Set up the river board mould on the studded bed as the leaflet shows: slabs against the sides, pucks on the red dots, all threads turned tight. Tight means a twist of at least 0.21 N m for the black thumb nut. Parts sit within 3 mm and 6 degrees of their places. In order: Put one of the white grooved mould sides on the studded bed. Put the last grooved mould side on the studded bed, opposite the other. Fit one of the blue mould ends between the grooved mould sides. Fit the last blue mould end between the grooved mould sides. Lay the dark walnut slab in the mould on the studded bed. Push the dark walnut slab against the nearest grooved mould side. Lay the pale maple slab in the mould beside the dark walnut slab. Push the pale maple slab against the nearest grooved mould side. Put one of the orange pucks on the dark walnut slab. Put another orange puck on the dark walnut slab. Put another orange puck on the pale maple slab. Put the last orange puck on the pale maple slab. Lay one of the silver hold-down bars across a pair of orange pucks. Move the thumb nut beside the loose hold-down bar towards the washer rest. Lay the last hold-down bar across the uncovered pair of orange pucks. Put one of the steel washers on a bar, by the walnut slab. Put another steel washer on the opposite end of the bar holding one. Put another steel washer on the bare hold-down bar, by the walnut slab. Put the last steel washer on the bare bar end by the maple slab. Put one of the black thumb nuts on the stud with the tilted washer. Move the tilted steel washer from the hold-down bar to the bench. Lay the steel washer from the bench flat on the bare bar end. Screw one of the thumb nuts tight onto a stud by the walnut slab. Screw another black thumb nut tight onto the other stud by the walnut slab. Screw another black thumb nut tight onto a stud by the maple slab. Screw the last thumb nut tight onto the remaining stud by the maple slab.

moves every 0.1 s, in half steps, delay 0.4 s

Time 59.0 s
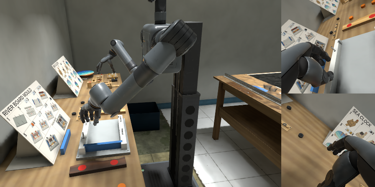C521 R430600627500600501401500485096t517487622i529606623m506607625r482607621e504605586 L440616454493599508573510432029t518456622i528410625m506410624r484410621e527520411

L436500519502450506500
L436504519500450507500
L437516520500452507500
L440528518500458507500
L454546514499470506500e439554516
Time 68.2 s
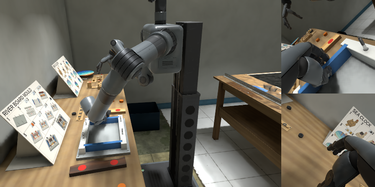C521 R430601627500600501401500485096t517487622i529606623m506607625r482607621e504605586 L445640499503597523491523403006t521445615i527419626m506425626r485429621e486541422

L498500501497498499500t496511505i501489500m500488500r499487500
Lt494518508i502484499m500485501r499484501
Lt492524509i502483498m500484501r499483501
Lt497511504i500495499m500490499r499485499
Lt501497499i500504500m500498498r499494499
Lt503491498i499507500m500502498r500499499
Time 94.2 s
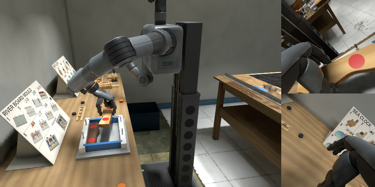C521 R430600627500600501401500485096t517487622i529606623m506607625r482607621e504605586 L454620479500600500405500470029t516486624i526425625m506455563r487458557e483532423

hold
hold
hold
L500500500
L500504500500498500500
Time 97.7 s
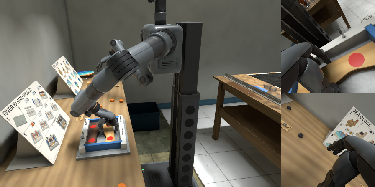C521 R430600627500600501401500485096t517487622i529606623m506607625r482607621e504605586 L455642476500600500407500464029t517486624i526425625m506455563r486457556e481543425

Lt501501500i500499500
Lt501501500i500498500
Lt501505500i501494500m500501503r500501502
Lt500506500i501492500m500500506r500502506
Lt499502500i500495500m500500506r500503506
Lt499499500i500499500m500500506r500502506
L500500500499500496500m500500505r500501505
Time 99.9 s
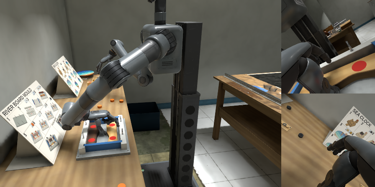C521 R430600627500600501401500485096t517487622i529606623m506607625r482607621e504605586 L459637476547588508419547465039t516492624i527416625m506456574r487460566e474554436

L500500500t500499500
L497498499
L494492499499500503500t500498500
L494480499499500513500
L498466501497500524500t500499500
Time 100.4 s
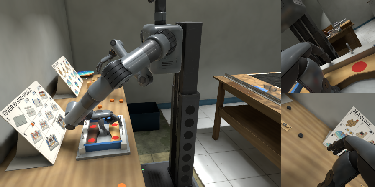C521 R430600627500600501401500485096t517487622i529606623m506607625r482607621e504605586 L461637477547588507419547465040t517492623i527416625m506456574r487460566e474554435

L503458501495500532500
L507456500494500535500t500501500
L507458500494500535500
L508464502496500534500
L507474503497500531500
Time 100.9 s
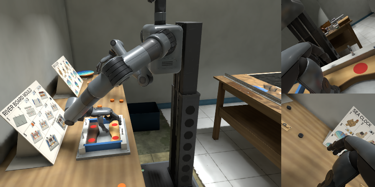C521 R430601627500600501401500485096t517487622i529606623m506607625r482607621e504605586 L460632476536593505413535464038t517491623i527416625m506456574r487460566e478545429

L506484501497500524500
L503494501499500513500
hold
hold
hold
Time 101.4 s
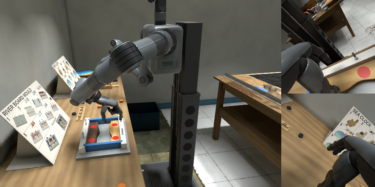C521 R430600627500600501401500485096t517487622i529606623m506607625r482607621e504605586 L461623477504600500407504464039t517491623i527416625m506456574r487460566e488533420

L502480489500498500500i500501500
L506462472t500496500i500505500
L514466441503494501500
L520482410506488501500t500496500i500504500
L524492391507484503500t500497500i500502500e583462474
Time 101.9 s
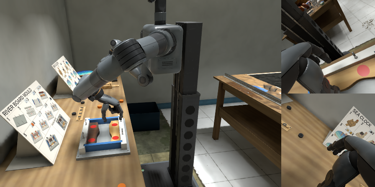C521 R430600627500600501401500485096t517487622i529606623m506607625r482607621e504605586 L461623476501600500407501463039t517492623i527416625m506456574r487460566e490532419

L524498384508480504500t500499500i500504500e583464481
L524500384508478504500t501487499i499515498m500500498r500499499e578470487
L524500384508478504500t500499500i500502500m500500501r500500501
L524500384509478506500i500495500m500500501r500500501
L526502383509478506500
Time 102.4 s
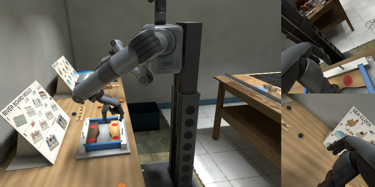C521 R430600627500600501401500485096t517487622i529606623m506607625r482607621e504605586 L466616455498600504411500454031t517487624i526421625m506456574r487460566e509522412

L526500383509478506500
L526500383507478507500
L525504385506478508500
L524508388504480507500
L520524400504484507500
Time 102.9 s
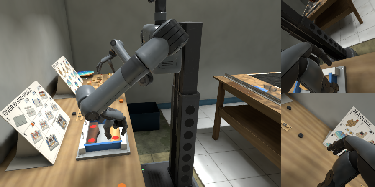C521 R430600627500600501401500485096t517487622i529606623m506607625r482607621e504605586 L472616423491599512423501436029t517485623i526422625m506456575r487460567e524518412

L518542419503488505500
L510556450
L504562481498498501500e470538498
L501556497
L498538501
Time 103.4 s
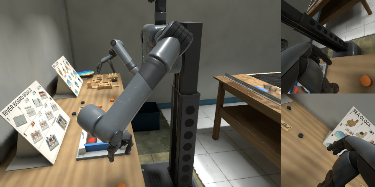C521 R430600627500600501401500485096t517487622i529606623m506607625r482607621e504605586 L479619393482597516436500423030t517485623i526422625m506456575r487460567e523524411

L501522502
hold
hold
hold
L498516501
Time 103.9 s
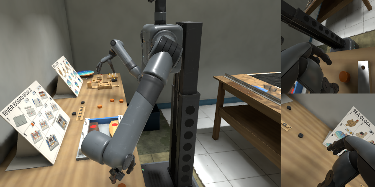C521 R430600627500600501401500485096t517487622i529606623m506607625r482607621e504605586 L480633388481597515437500422030t517485623i526422625m506456575r487460567e517531411

L498532501
L499540503
L498540501
L500534500
L501524502
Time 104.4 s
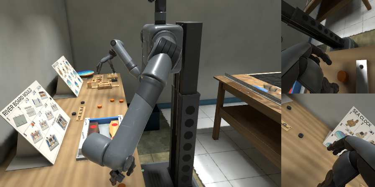C521 R430600627500600501401500485096t517487622i529606623m506607625r482607621e504605586 L480636389481597515437500422030t517485623i526422625m506456575r487460567e516534411

L501514502
L500504500500500500500
hold
hold
Lt500494500i500505500
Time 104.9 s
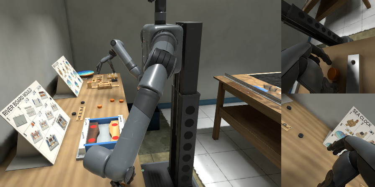C521 R430600627500600501401500485096t517487622i529606623m506607625r482607621e504605586 L480644389481597515437500422030t517485623i526422625m506456575r487460567e513540412

hold
Li500505500
Lt500496500i500504500
Lt500496500i500504500
Li500504500
Lt500496500i500504500
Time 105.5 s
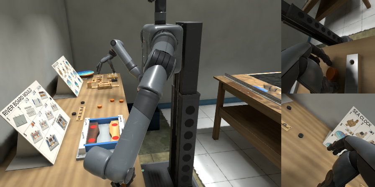C521 R430600627500600501401500485096t517487622i529606623m506607625r482607621e504605586 L480645389481597515437500422023t517481624i526426625m506456575r487460567e513540412

Lt500496500i500504500
Lt500496500i500504500
Lt500498499i500503499
Lt501494498i500506498m500500498r500500498
Lt501490497i499510497m500500497r500500497
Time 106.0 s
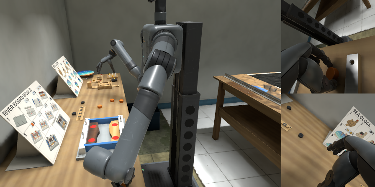C521 R430600627500600501401500485096t517487622i529606623m506607625r482607621e504605586 L480645389481597515437500422015t517476624i525432625m506456575r487460567e513540412

L500486500t501490498i499509498m500500497r500500497
L500460500m500500497r500500497
L499428503m500500497r500500497
L497402507i499510497m500500497r500500497
L485398524500492500500
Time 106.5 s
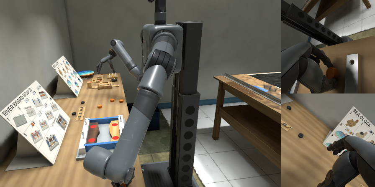C521 R430600627500600501401500485096t517487622i529606623m506607625r482607621e504605586 L480644389481597515437500422013t517474623i525434624m506456572r487460565e514540412

L468408553502482499500m500500497r500500497
L452434577502472499500
L440466595502464499500t502491498m500500497r500499498
L433488606503460501500
L433498609503456501500m500499498r500499499
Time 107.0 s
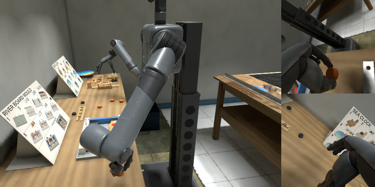C521 R430600627500600501401500485096t517487622i529606623m506607625r482607621e504605586 L477622393480597514441499419013t516474623i525434625m506456568r487460560e523522411

L433500606500454500500
L433500606501452502500
L433500609503454501500m500500499r500499499
L433502609503456501500
L434508603501460502500e470510498
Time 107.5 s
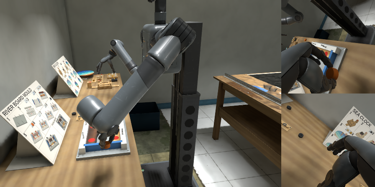C521 R430600627500600501401500485096t517487622i529606623m506607625r482607621e504605586 L460616419477597506473499404013t516474623i525434625m506455564r487459558e527517412

L440522595501466502500e454518499
L455538573501476502500
L474556544501486502500
L489562519
L496552505
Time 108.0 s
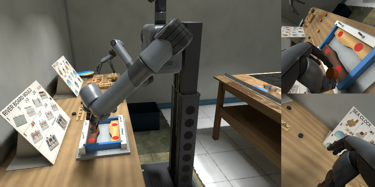C521 R430600627500600501401500485096t517487622i529606623m506607625r482607621e504605586 L442617447477597496513499401013t516474623i525434625m506455563r486458557e520520411

L500534500
hold
L501502502
hold
hold
